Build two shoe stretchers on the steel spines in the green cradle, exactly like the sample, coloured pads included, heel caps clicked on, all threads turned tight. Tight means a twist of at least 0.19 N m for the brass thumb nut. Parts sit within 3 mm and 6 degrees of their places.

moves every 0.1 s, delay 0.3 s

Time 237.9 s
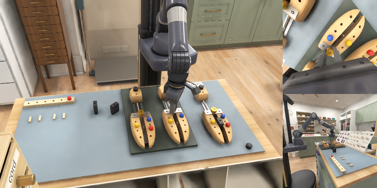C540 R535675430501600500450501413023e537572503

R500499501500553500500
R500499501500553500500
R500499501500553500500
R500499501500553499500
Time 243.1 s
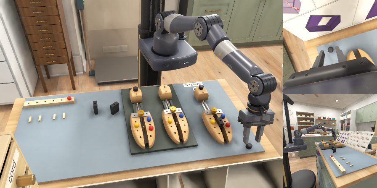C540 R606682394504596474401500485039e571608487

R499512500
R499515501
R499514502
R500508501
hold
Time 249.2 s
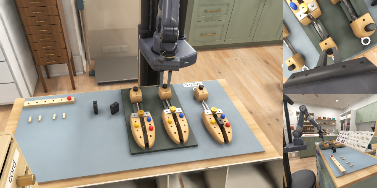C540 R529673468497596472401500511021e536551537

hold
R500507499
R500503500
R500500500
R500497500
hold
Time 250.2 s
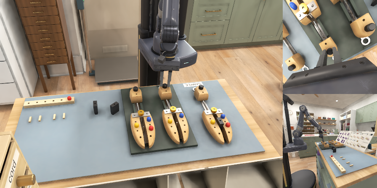C540 R529673468497596473401500511021e536551538

R500500500
R500501500500500499510
R500500500500500499509
R500500500500500500500
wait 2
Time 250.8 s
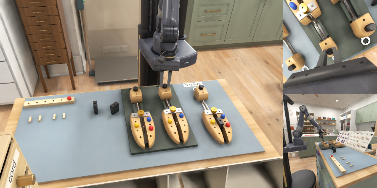C540 R529673468497596473401500512021e536551537

hold
hold
hold
R499500501
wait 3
R500489501
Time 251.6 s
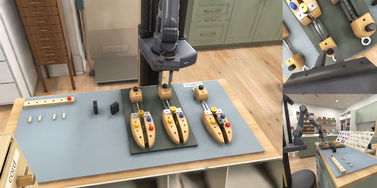C540 R529673468497596473401500511030e536551537

R498479501
R490473500500502500500
R479473498502504500500
R463478496503507499500
R449487495504510499497
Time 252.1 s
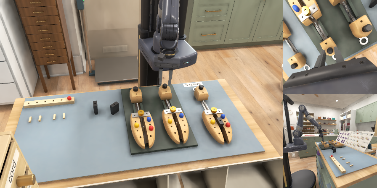C540 R529669468497596473401500512030e536549541

R441494495504511499500
R438499494504512500500
R436500494504512500500
R436500494505512499500
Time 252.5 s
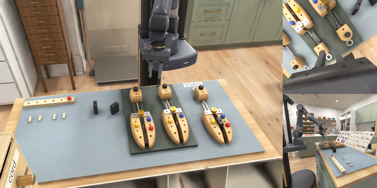C540 R514659467496597477402501521027e532549544

R437501495505512499500
R437502495504512499497
R437502495504512499497
R437504494504512498500
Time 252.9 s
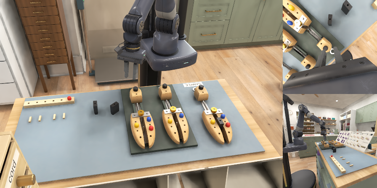C540 R483659464495599486408501540027e519554533

R437507494503512498500
R439509495503512498500
R441513495503511498500
R442518495503511498500
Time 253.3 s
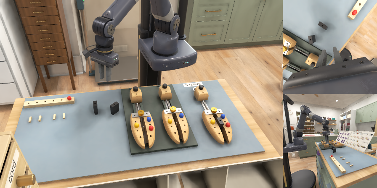C540 R455661462496600493417501556024e503564524

R448524495503510498500
R457527496503508499500
R473525497501505500500
R489518498500503500500
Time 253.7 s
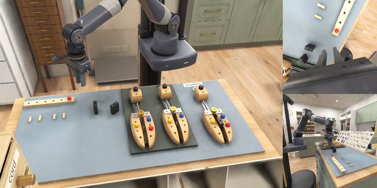C540 R433666460499600498427501568024e490577518

R497509500
R500503500
hold
R501499500
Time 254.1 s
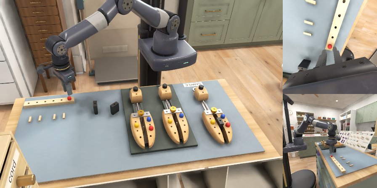C540 R420677459501600501433500574024e479592513

hold
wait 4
R502498501
hold
hold
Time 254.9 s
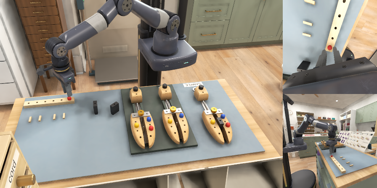C540 R420678459501600500433500574024e479592513

hold
R501507500
R500514501
R500518501
R501516501
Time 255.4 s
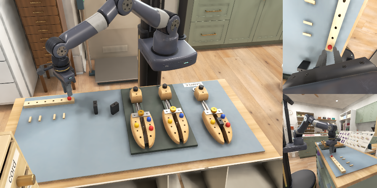C540 R420678459501600500433500574024e479592513

R501509500
R501502500
hold
R501499501500500501487
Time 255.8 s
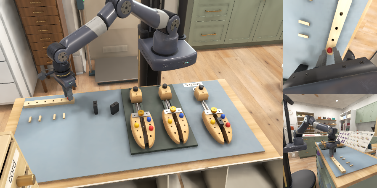C540 R420685459501600501433500574024e478595512

hold
hold
hold
hold
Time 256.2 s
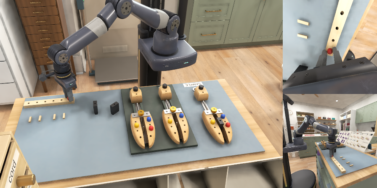C540 R420686459500600501433500574018e478595512

hold
R501489501
R502478500
R510469497499498500500
R520465493500495500500
R534463488500492500500
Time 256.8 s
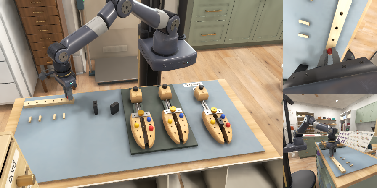C540 R420683459500600501433500574017e479594512

R546468484500490499500
R553474482500489499500
R556480480500488500500
R557484480500487500500
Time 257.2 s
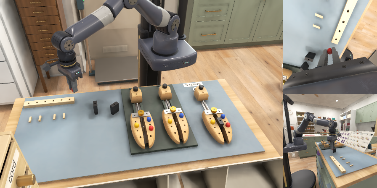C540 R430668455500600500427500568017e485585513

R558488479500487500500
R558492480500487500500
R558495480500487499500
R557497479500488499500
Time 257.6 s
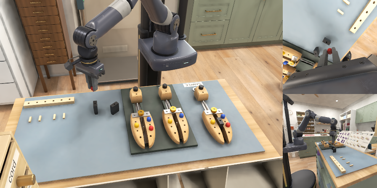C540 R455660445500600500415500553017e499575512

R557498479500488500500
R559499479500487500500
R559499479500487499500
R558500479500487499500
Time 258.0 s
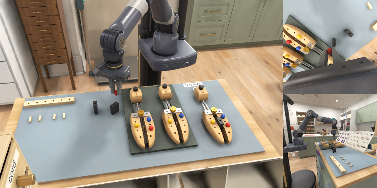C540 R480658436500600501407500536017e511571509

R558500479499487500500
R559500479499487500500
R557501480500487499500
R558506480500487499500
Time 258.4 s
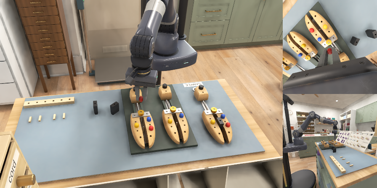C540 R505658426500600501401500517017e522571505

R556513480500487500500
R549521482500489500500
R539526486500491499500
R523523492499495499500
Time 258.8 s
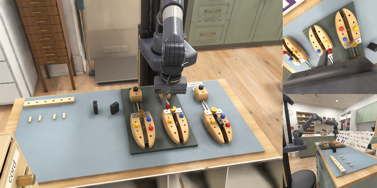C540 R530660417500600501400500498017e533576499

R510518497499498500500
R503509500
R500503501
hold
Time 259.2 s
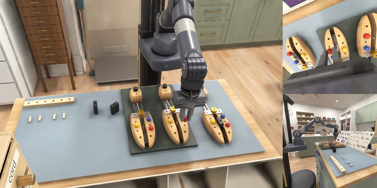C540 R545671411500600501401500487017e541584492

hold
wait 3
R498499501
hold
hold
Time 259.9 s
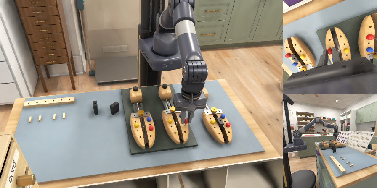C540 R545672411500600501401500486017e542585491

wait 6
R500501501
R500502501
R500504501
R500506501
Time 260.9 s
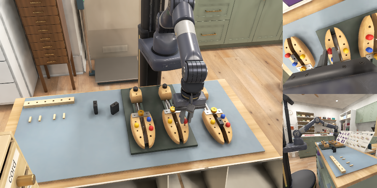C540 R545672411500600501401500486017e541585491

R499509501
R499509501
R499505501
R500501501
